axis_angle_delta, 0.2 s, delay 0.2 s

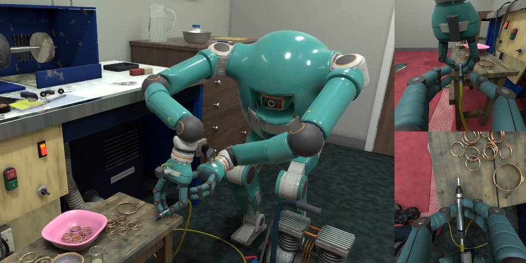R 665 -92 478, 25 -14 -96, -11 -99 11, 8, tips 0 -13 144, 12 11 145, -12 13 146. L 579 -81 503, 98 -11 -15, -12 -99 -3, 32, tips 0 25 145, 12 -24 147, -12 -24 147. Camera 1327 409 996, -80 -50 -33, -54 84 3

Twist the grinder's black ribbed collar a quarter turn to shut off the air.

right position: 0.0 0.0 -1.3; rotation: 0.74 0.61 0.28 0.4; gripper: 0.0; thumb: 0.0 2.6 -1.4; index: 0.0 -2.1 -1.0; middle: 0.0 -2.3 -1.1
left position: 2.1 -0.9 -2.5; rotation: 0.91 -0.41 0.00 11.4; gripper: 3.2; thumb: 0.0 0.0 0.1; index: 0.0 0.0 0.0; middle: 0.0 0.0 0.0
